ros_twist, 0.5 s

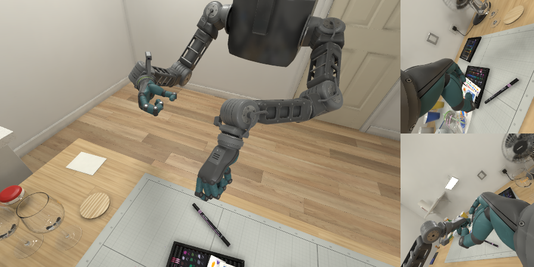R 651 -75 325, -3 99 -10, 100 4 3, 26, tips 16 18 107, 17 75 108, 6 44 74, -10 40 66. L 754 148 182, 12 33 -94, -95 32 -1, 20, tips 17 -23 106, 17 -71 108, 6 -44 74, -10 -40 66. Base. Camera 1024 237 653, -65 -36 -67, -51 86 3

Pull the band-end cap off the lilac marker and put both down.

right_twist: {linear: {x: 0.000, y: 0.000, z: -0.087}, angular: {x: 0.00, y: 0.00, z: 0.00}}
right_gripper: {position: 0.026}
right_thumb: {thumb_x: 0.000, thumb_y: 0.000, thumb_z: 0.000}
right_index: {index_x: 0.000, index_y: 0.000, index_z: 0.000}
right_middle: {middle_x: 0.000, middle_y: 0.000, middle_z: 0.000}
right_ring: {ring_x: 0.000, ring_y: 0.000, ring_z: 0.000}
left_twist: {linear: {x: 0.000, y: 0.000, z: -0.088}, angular: {x: 0.00, y: 0.00, z: 0.00}}
left_gripper: {position: 0.019}
left_thumb: {thumb_x: 0.000, thumb_y: 0.000, thumb_z: 0.000}
left_index: {index_x: 0.000, index_y: 0.000, index_z: 0.000}
left_middle: {middle_x: 0.000, middle_y: 0.000, middle_z: 0.000}
left_ring: {ring_x: 0.000, ring_y: 0.000, ring_z: 0.000}
cmd_vel: {linear: {x: 0.000, y: 0.000}, angular: {z: 0.000}}
